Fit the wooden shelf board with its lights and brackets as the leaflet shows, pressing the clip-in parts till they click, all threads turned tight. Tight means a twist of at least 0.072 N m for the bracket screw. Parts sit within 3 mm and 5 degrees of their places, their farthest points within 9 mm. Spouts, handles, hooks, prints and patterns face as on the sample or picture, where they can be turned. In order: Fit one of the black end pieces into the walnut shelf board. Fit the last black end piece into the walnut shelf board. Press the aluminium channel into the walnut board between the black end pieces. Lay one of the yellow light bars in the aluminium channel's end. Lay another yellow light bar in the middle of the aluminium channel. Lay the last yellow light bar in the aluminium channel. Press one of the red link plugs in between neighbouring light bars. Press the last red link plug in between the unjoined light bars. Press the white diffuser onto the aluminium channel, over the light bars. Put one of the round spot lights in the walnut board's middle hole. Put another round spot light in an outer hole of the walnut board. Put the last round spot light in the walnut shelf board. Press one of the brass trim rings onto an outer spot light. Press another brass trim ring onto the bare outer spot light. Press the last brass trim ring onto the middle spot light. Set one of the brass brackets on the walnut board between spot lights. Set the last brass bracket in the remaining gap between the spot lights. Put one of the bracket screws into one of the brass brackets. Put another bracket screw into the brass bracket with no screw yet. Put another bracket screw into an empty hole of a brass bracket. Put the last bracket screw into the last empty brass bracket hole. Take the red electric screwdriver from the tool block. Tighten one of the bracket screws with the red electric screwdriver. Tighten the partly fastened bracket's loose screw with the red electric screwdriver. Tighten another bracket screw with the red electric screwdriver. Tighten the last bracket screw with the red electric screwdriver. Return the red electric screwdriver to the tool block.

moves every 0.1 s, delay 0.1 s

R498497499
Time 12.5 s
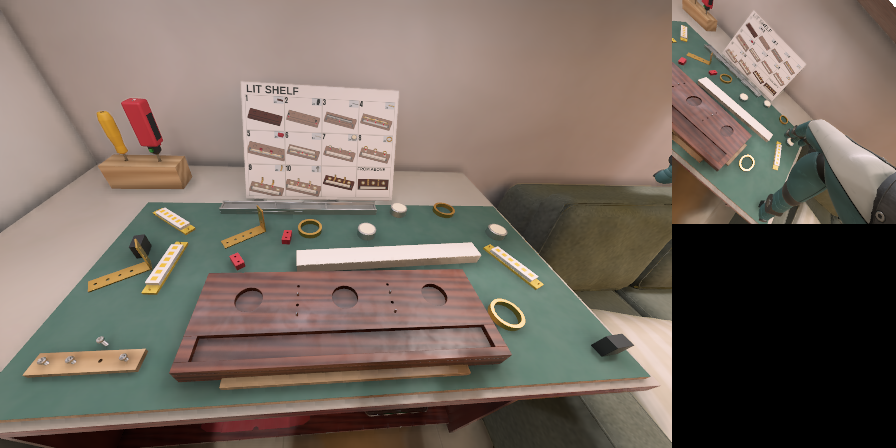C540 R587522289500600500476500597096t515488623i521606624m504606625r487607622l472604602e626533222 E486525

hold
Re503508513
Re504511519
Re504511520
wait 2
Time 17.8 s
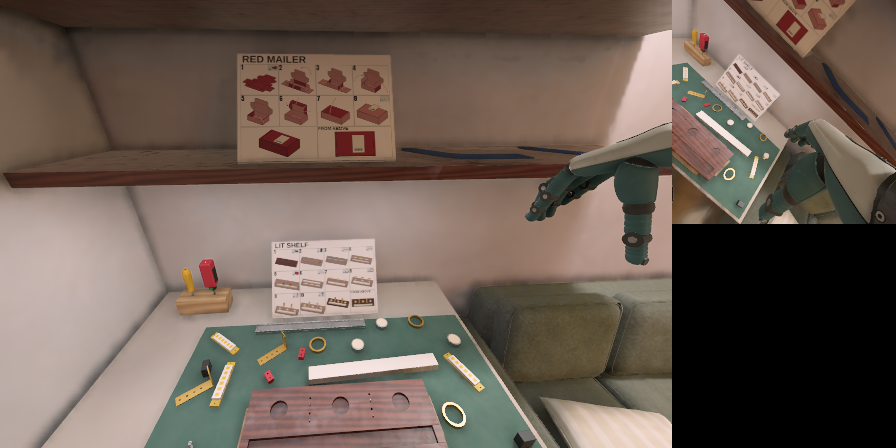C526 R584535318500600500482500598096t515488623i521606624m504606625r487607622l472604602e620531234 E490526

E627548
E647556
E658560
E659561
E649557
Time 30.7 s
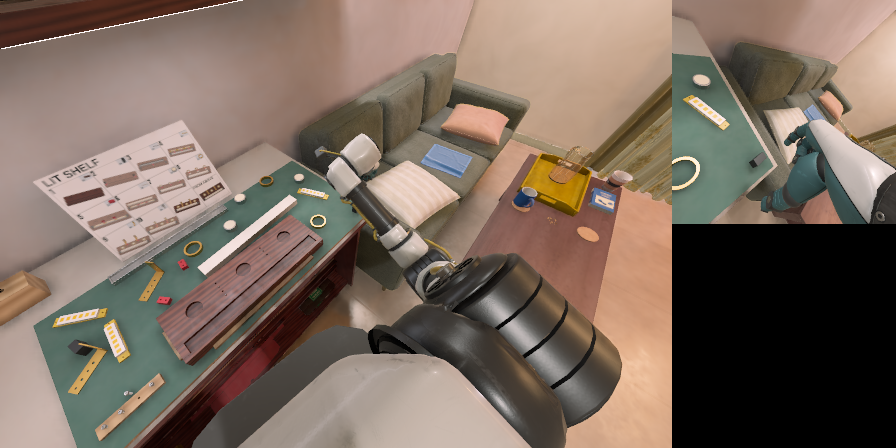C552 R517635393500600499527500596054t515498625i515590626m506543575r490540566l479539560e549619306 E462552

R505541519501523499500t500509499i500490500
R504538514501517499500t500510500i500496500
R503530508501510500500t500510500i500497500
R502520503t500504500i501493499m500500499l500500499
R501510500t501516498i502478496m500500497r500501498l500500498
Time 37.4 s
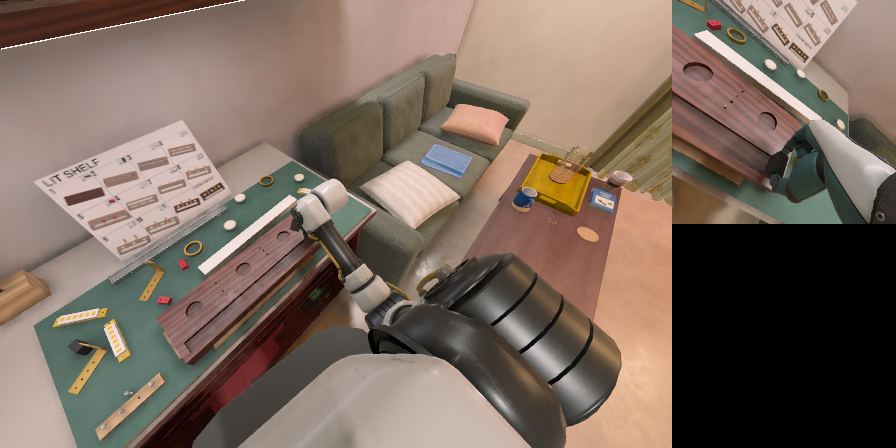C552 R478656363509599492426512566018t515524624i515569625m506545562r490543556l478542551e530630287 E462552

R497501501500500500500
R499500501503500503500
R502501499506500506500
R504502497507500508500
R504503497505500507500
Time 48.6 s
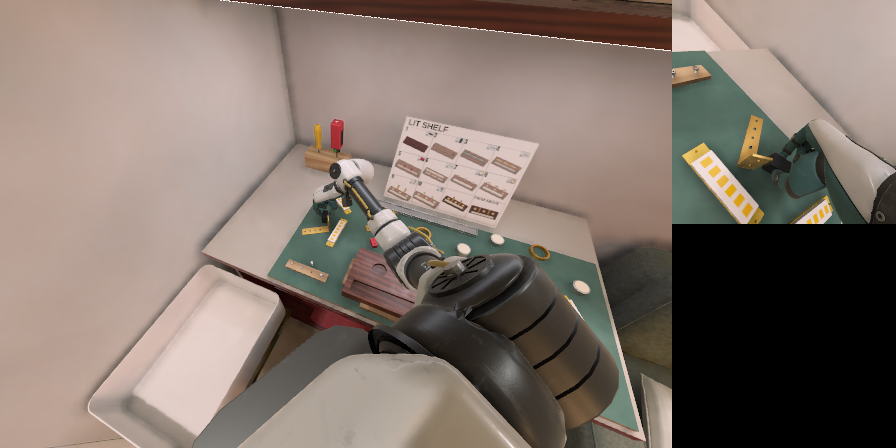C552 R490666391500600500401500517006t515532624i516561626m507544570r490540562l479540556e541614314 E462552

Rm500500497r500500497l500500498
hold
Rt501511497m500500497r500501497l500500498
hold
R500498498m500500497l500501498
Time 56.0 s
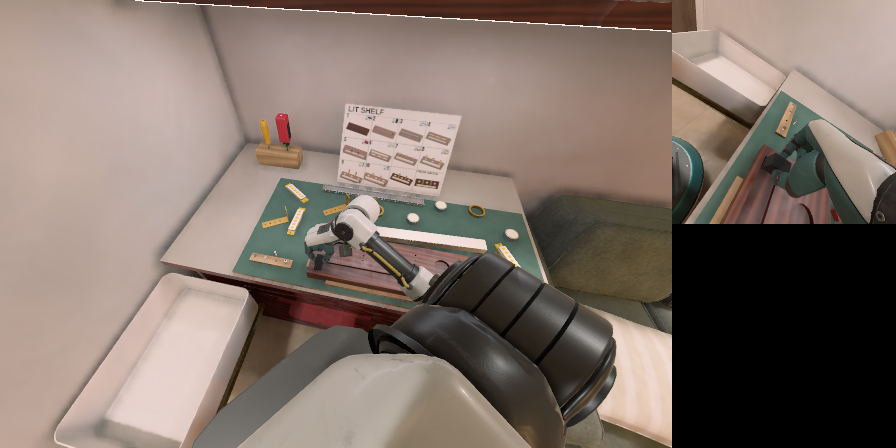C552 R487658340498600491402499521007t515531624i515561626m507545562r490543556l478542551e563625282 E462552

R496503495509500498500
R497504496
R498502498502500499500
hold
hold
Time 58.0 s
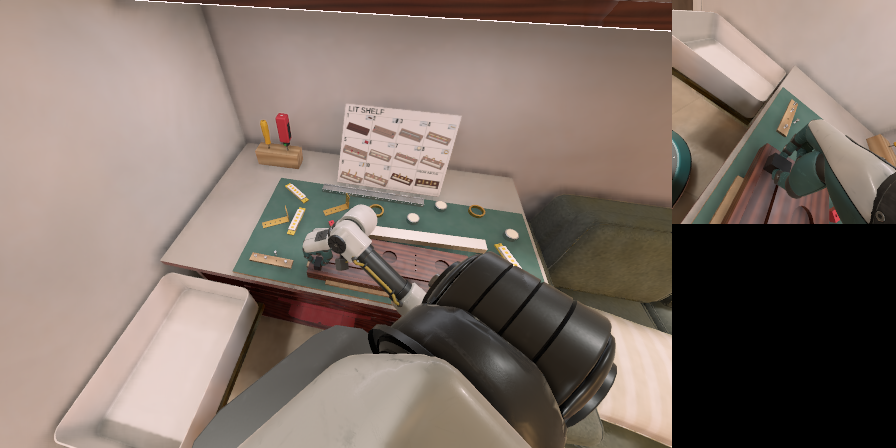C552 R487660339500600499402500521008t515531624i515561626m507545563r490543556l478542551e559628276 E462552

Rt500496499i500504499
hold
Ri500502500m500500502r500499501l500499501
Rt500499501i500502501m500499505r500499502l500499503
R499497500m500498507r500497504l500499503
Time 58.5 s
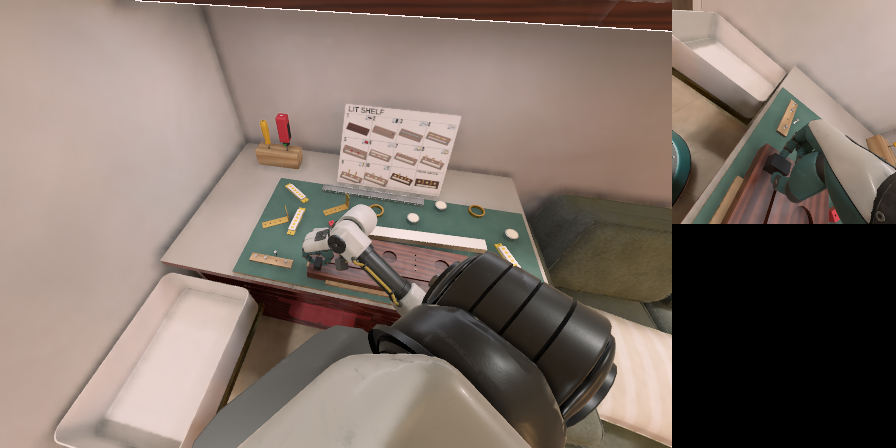C552 R487660339500600499402500521014t515527624i515566625m507545565r490542557l478541552e558628276 E462552

R499485500r500497504l501499506
R499473500m499498504r500499506l500499504
R499469499501500500500m499499503l500500503
R499475499m500500502r500501503l500500502
R499486499m500501502r500500502
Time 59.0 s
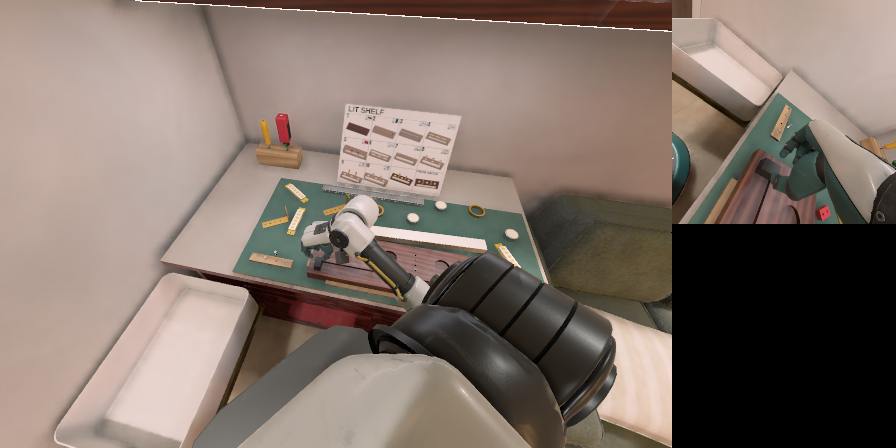C552 R487651339500600500402499521013t515527624i515567626m506542572r490540564l478540557e560627279 E462552

hold
Rl500500501
Rm500501501
Rm500501501
Rt500499500i500502500m500501502l501499500
Rt500491502i500512502m499501512
Rt500477502i503524502m498513534
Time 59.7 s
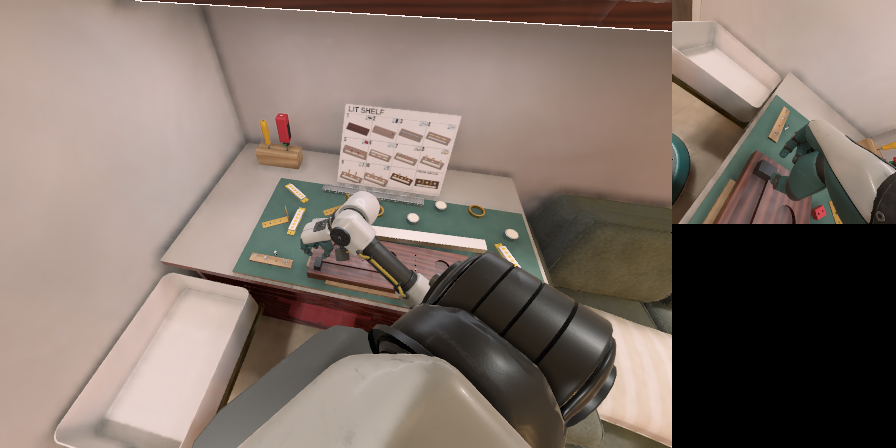C552 R487649339500600500402500521015t515526625i516568626m506544575r490540566l479539559e561626281 E462552

Rt500468499i506531499m499540546
Rt500471497i506525497m500554537
Ri505515497m502548516
Ri503506498m502527502
hold
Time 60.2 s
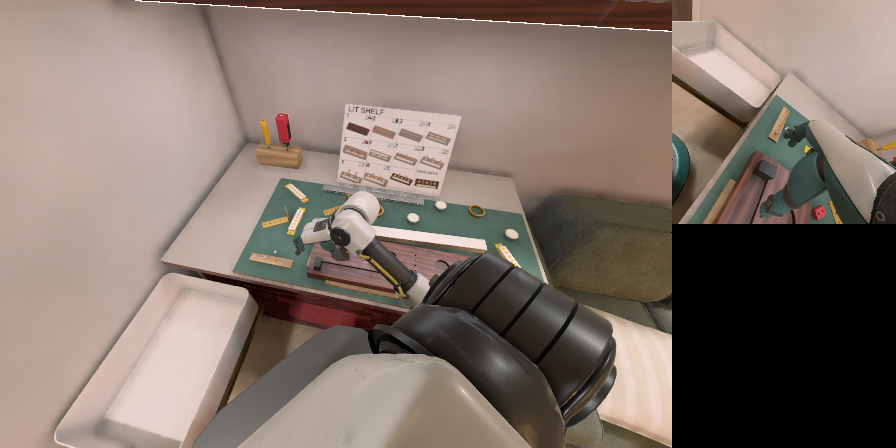C552 R487649339500600500402500521096t515489623i523605624m506603626r490540566l479539559e561626281 E462552

hold
R505498510500506500500
R513498523500513500500
R523499538500521499500
R528500546500525499500
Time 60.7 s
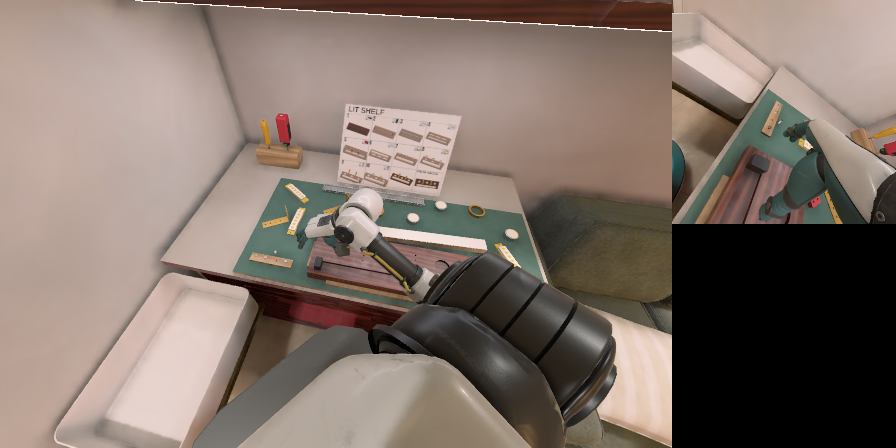C552 R490648345500600500405500531096t515488623i524606624m507606625r490540566l479539559e565624284 E462552

R531499551500528500500
R531498552501529500500
R531498552501530500500
R530498552501530500500
R530499552501530500500
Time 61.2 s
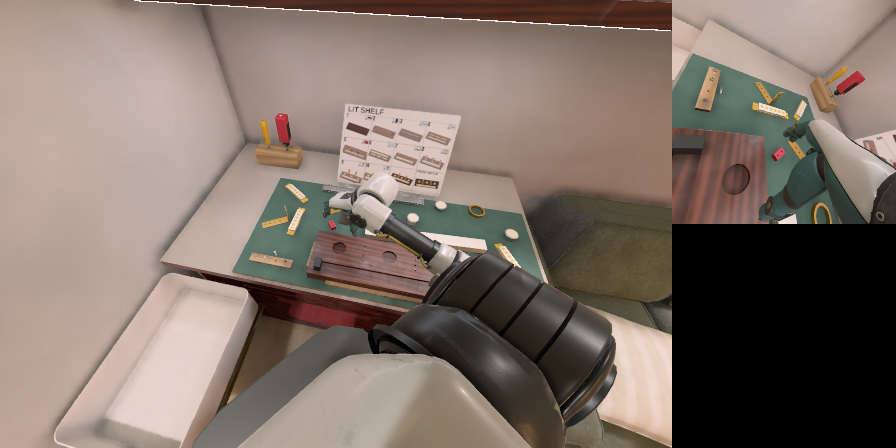C552 R506649372500600500433500574096t515488623i524606624m507606625r490540566l479539559e577611296 E462552

R531499553500530499500t500510502i500492502m500494500
R531499553500530499500t500517501i500484501m500488500
R531499552500530499500m500488500
R531499552501530500500t500511500i500490500m500488500
R531499552501530499500t500513500i500489500m500488500
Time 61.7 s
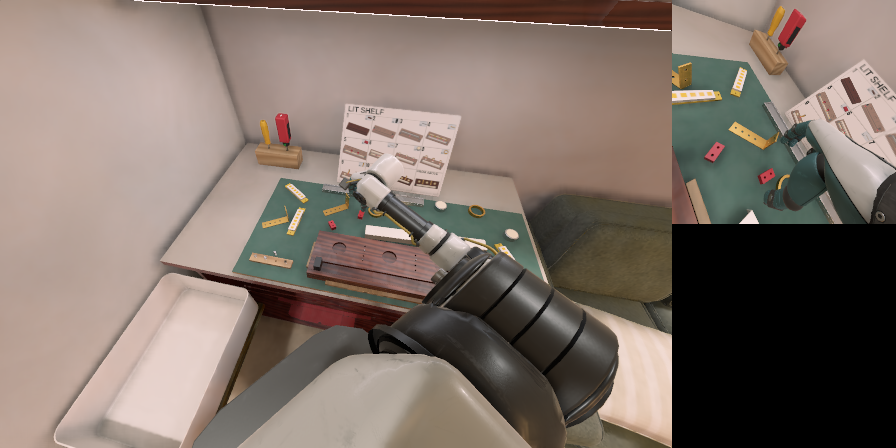C552 R520649395500600499472501596073t515504624i523590625m507594625r490540566l479539559e571611303 E462552

R531501552501530499500t500508500i500488500m500488500
R529505549500528499500t500506500i500491500m500489500
R524515540500523499500t500503500m500495500
R516525528500516499500t500503500i500498500m500496500
R507528513501509499500i500498500
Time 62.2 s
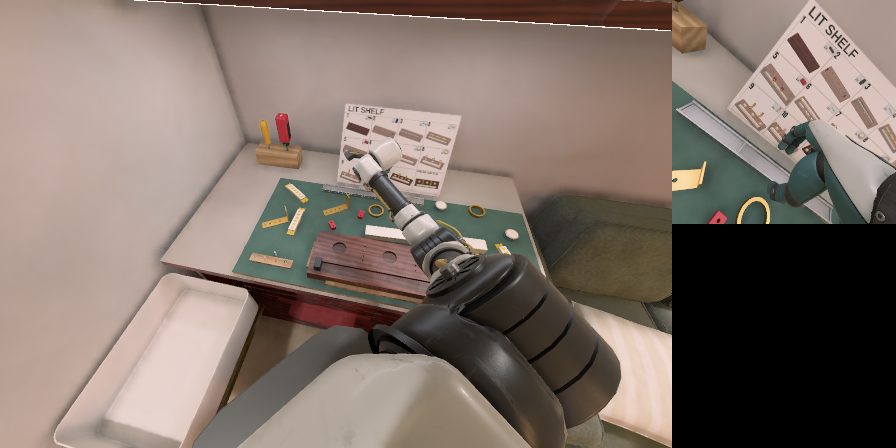C552 R535654419500600499517501598048t515515624i523577626m507578625r490540566l479539559e552610316 E462552

R501522503t501510499i500494499m500493499r500500498l500501499
R499512498t500504500i500498500m500497500r499500500l500501500
R499504497500500500500t500499500i500502500m500501500r500500501l500500501
Rr500500501
hold
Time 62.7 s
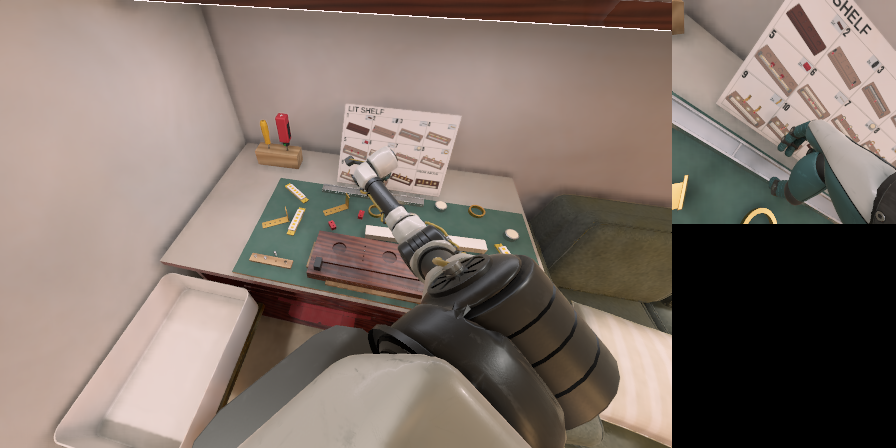C552 R536660420500600500521500598043t515518624i523576625m507576625r490540566l479539560e548611316 E462552

hold
R499498499
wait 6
R500497498
hold
R501497498
hold
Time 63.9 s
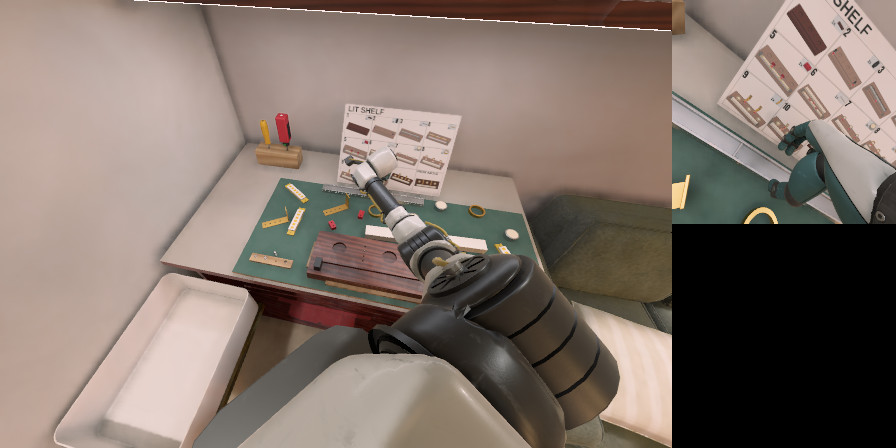C552 R536660420500600500521500598045t515517624i524577625m507577625r490540566l479539560e548611316 E462552

hold
hold
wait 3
R499506499
R498514499
R498519498
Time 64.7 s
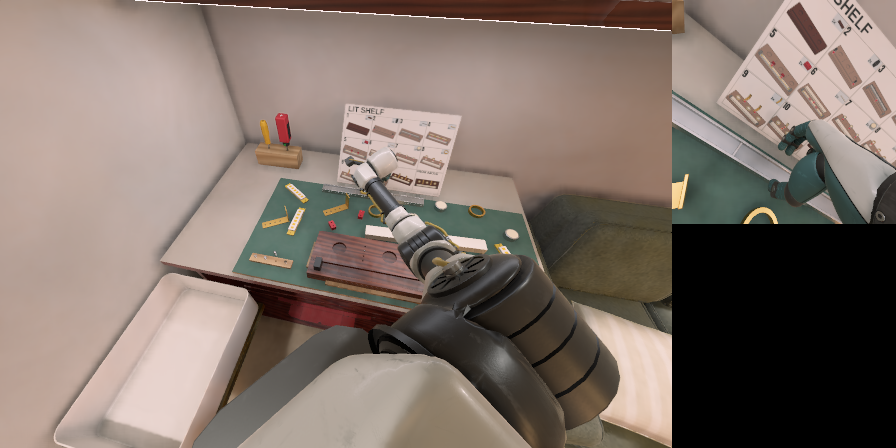C552 R536662420500600500521500598045t515517624i524577625m507577625r490540566l479539560e548611316 E462552

R499517499t500505500i500495500m500495500
R500513499
R500508499t500505500i500495500m500495500
Rt500504500i500495500m500495500
Rt500504500i500495500m500495500
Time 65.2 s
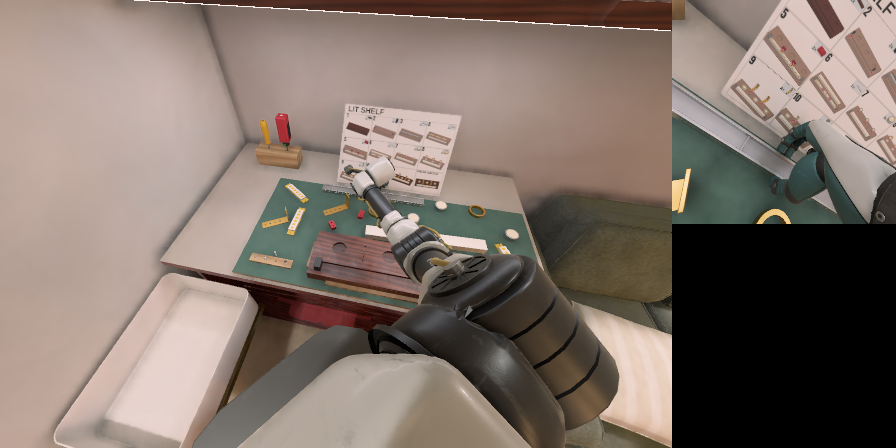C552 R535669420500600500521500598034t515522624i523571625m507571625r490540566l479539560e545612316 E462552

R500498498t500499500i500495500m500495500
Rt500503499i500498499m500498499
Rt501511498i499496499m499496498r500500498l500500498
Rt502519495i499493498m499493497r500500497
Rt502519495r500500497l501500497
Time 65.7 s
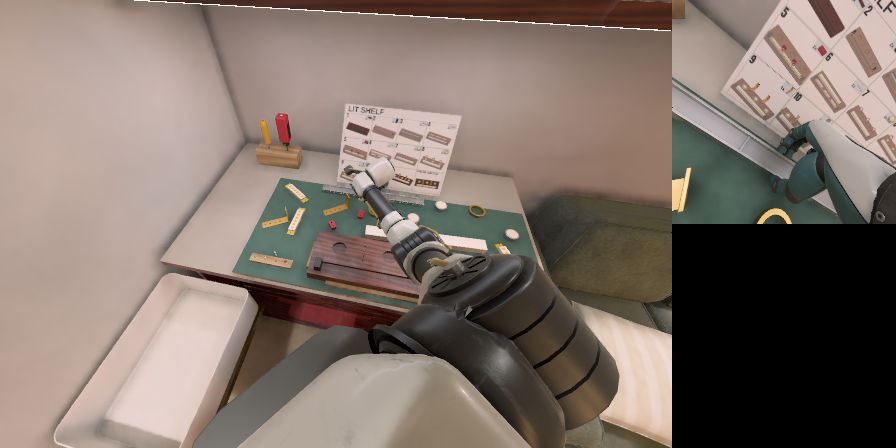C552 R535669420500600500521500598030t515523624i523568625m506568625r490540565l479539559e544612316 E462552

R500498499t502519495i499491498m500491497r500500497
Rt501518496r500500497l501501497
Rr500500497
Rr500500497l500500498
R500491499r500500497l500500498
R500479498
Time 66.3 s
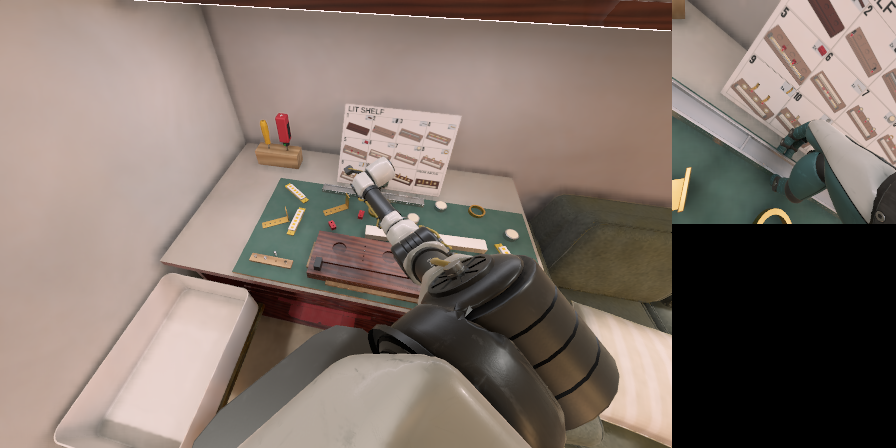C552 R535669420500600500521500598029t515524624i523568625m506568625r490540560l479540554e545612316 E462552

R500461499r500501498l500501498
R499446499
R499443499
R499450498r499501499l500501499
R500465498
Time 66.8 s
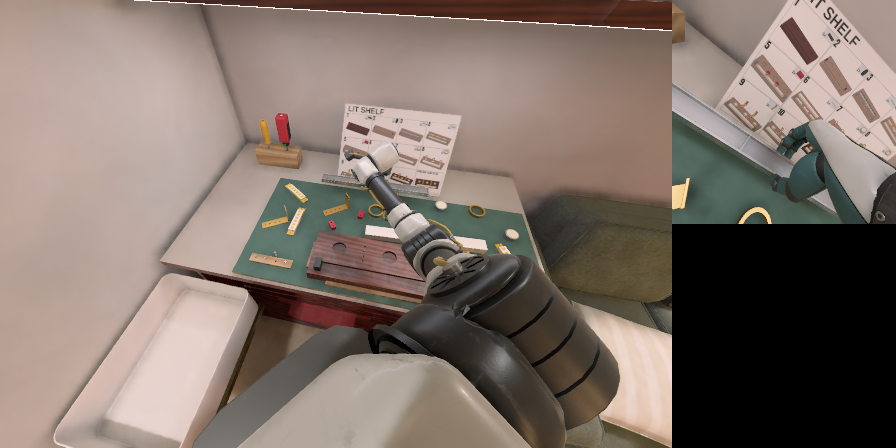C552 R535650420500600500521500598029t515524624i523568625m506568625r491541557l479541552e552609317 E462552

R500481499
R500493499r500502499
hold
hold
B499500500
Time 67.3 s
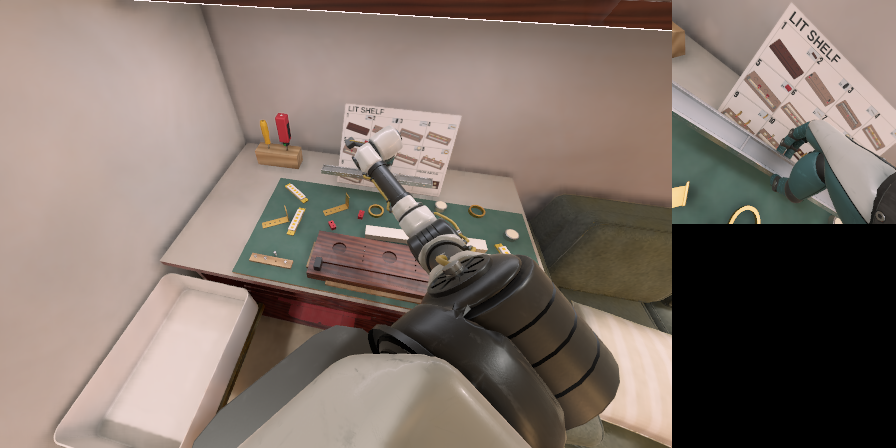C552 R535644420500600500521500598029t515524624i523568625m506568625r490543556l478541551e553608318 E462552

B492502500
B479505500
B463509500
B451512499
B444514499
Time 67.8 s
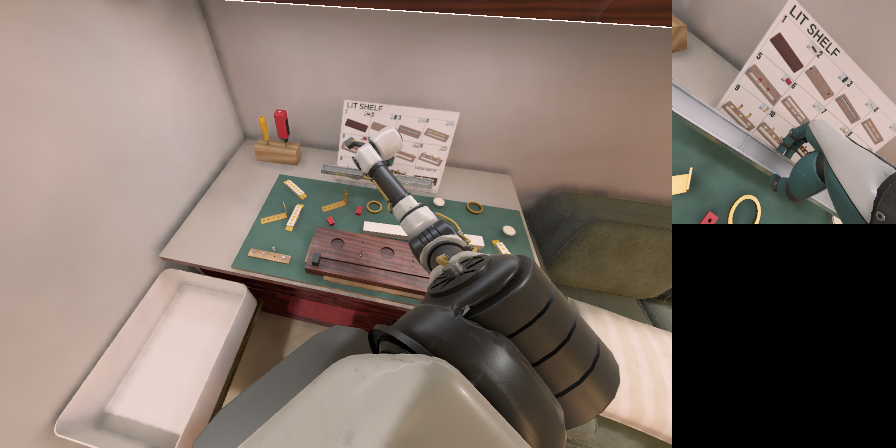C552 R536645418500600499521501598029t515524624i523568625m506568625r490543556l478541551e557608311 E462552

B443515499
B447514500
B457511500
B470507499
B485504499
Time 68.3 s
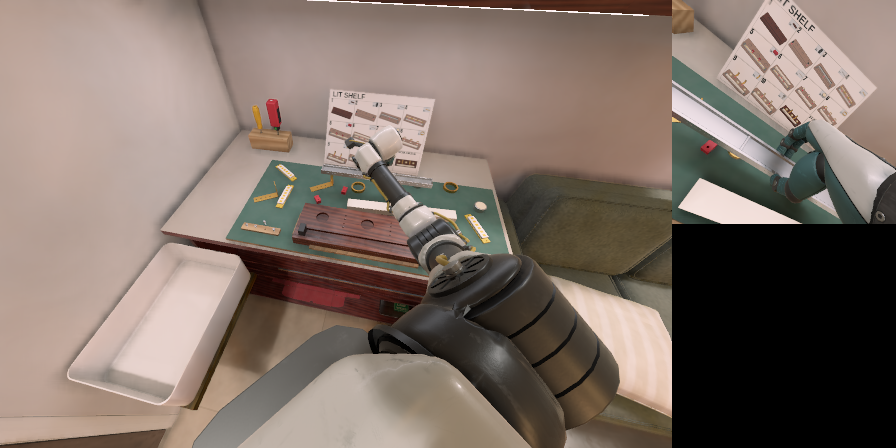C552 R535643421500600501521499598029t515524624i523568625m506568625r490543556l478541551e552608321 E462552

hold
hold
hold
hold
hold
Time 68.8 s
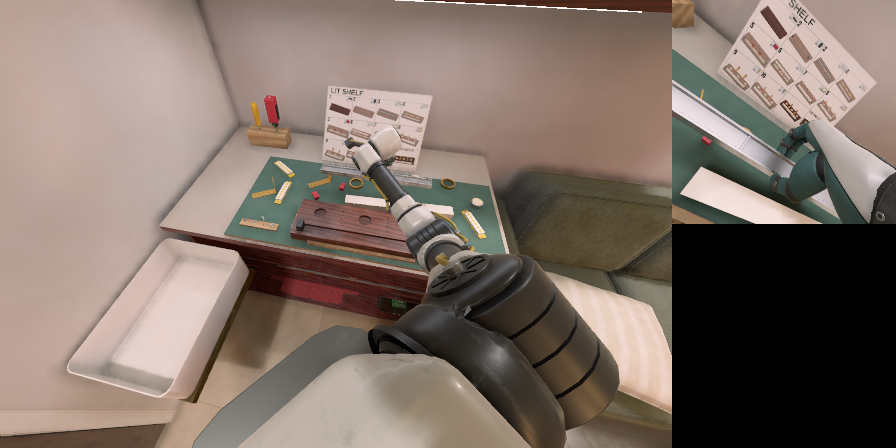C552 R536645419500600500521500598029t515524624i523568625m506568625r490543556l478541551e553608317 E462552

hold
hold
hold
R496498488
R494498475500500499500
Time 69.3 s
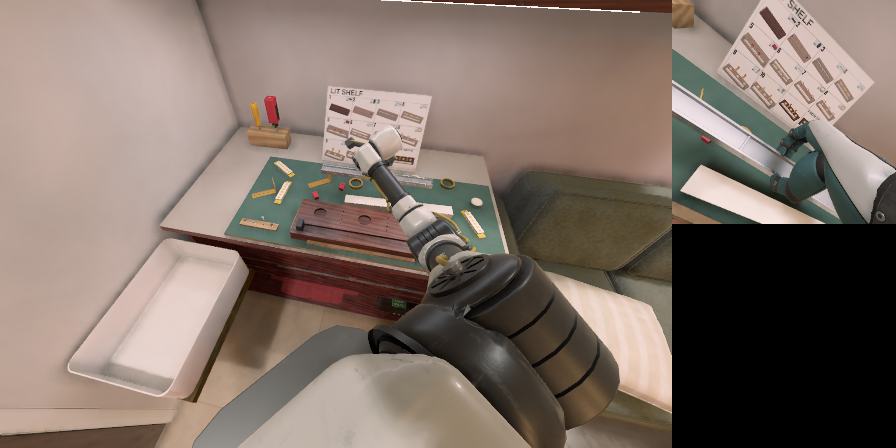C552 R535644420500600500521500598029t515524624i523568625m506568625r490543556l478541551e553608318 E462552

R491498459
R489497450500500499500
R487498444499500499500
R486498444499500498500
R486499444
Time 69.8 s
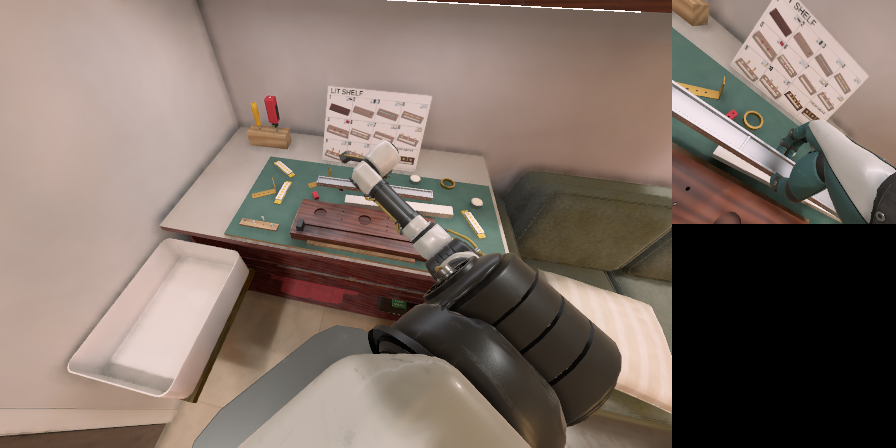C552 R531644399502600500521500598029t515524624i523568625m506568625r490543556l478541551e565614304 E462552

R485499445
R486500444499500499500
R486500445499500498500
R487503450
R488507458
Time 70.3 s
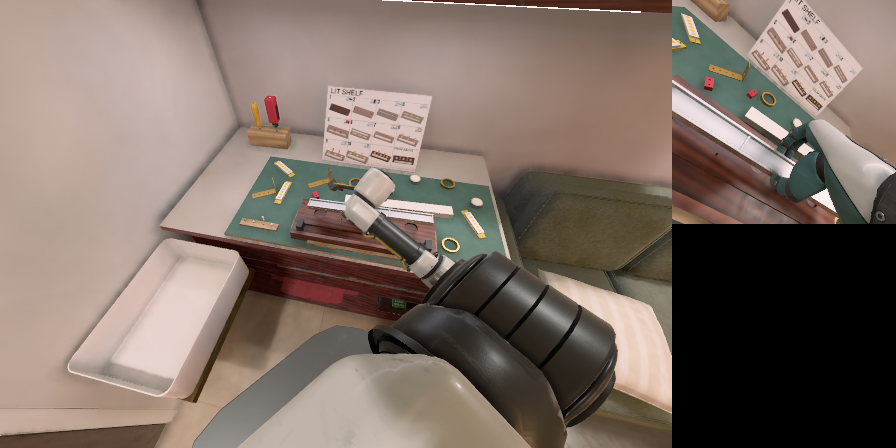C552 R525645375504600500521499598029t515524624i523568625m506568625r490543556l478541551e568619291 E462552

R492511472
R496512486499499499500
R498508496
hold
hold
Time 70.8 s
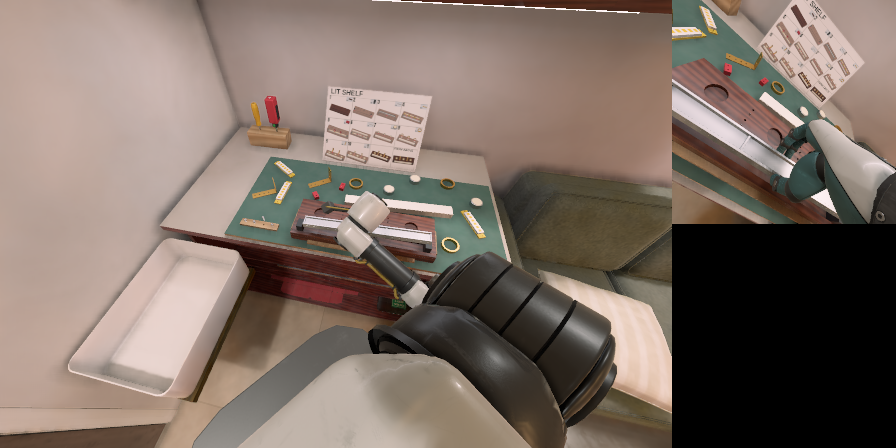C552 R523650364505600499520500598029t515524624i523568625m506568625r490543556l478541551e563625280 E462552

hold
hold
hold
hold
R498498501
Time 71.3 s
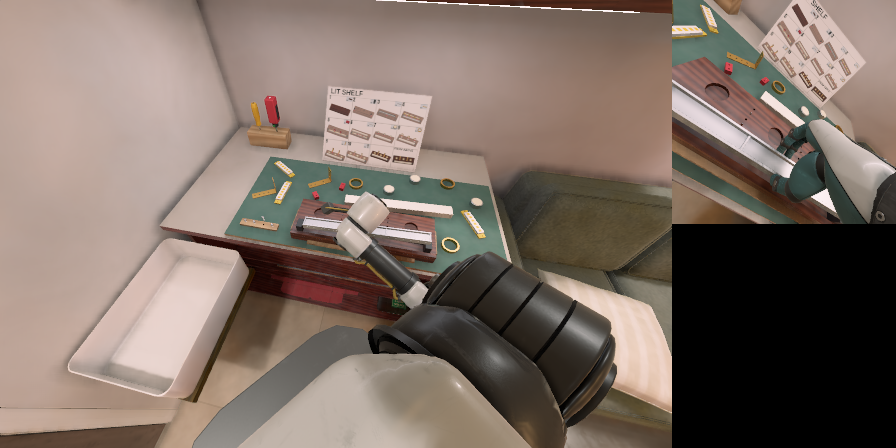C552 R522650364505600499520500598029t515524624i523568625m506568625r490543556l478541551e563625280 E462552

hold
hold
hold
hold
hold
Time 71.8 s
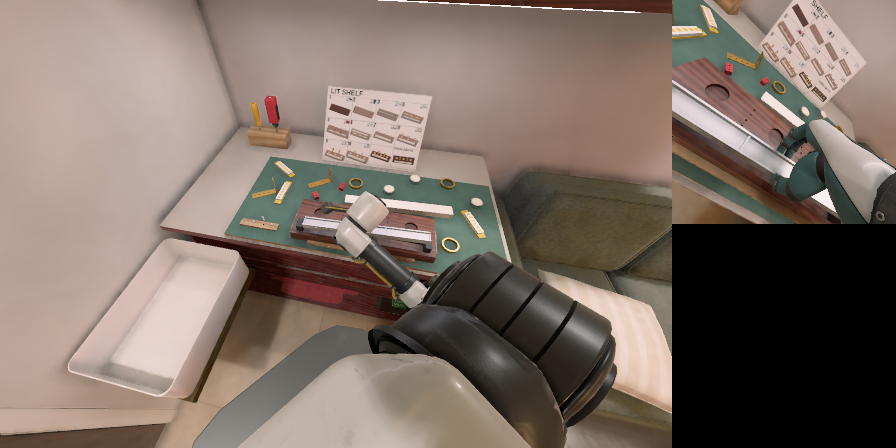C552 R522650364505600499520500598029t515524624i523568625m506568625r490543556l478541551e563625280 E462552

hold
hold
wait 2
R499499500
R498501500499501500500
R498504500
